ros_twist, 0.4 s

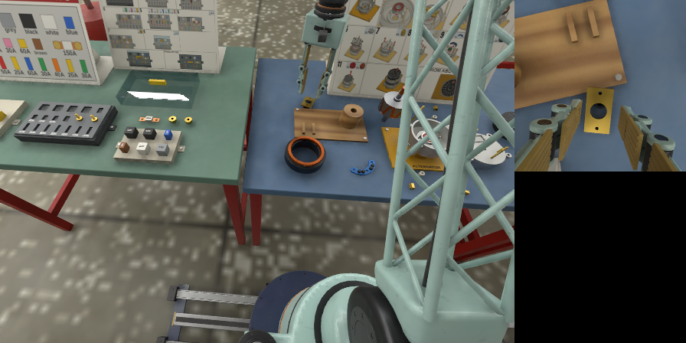R 784 60 870, -17 4 -98, 37 93 -3, 54. Base. Camera 48 215 1443, 53 3 -85, 7 -100 0

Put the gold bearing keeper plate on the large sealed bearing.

twist: {linear: {x: 0.001, y: -0.008, z: -0.076}, angular: {x: 0.09, y: 0.08, z: 0.08}}
gripper: {position: 0.054}
cmd_vel: {linear: {x: 0.000, y: 0.000}, angular: {z: 0.000}}
